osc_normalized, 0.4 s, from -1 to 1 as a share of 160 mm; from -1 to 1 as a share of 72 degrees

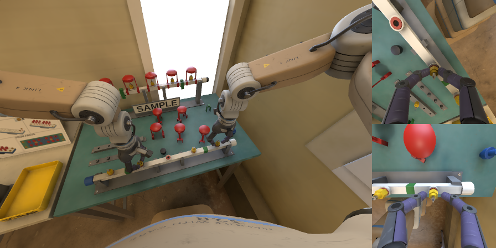R 378 -202 110, 0 0 -100, 9 -100 0, 29, tips 0 -23 145, 0 23 146. L 333 140 110, 0 0 -100, -89 45 0, 13, tips 0 15 145, 0 -14 146. Base. Camera 97 -12 587, 65 -10 -75, -15 -99 0

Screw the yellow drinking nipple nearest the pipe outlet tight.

[0.009, 0.006, 0.003, 0.000, 0.001, -0.069, 0.73, 0.000, 0.039, 0.000, 0.000, -0.045, 0.000, -0.006, 0.002, -0.003, -0.002, -0.004, -0.690, 1.00, 0.000, 0.000, 0.000, 0.000, 0.000, 0.000, 0.000, 0.000, 0.000]
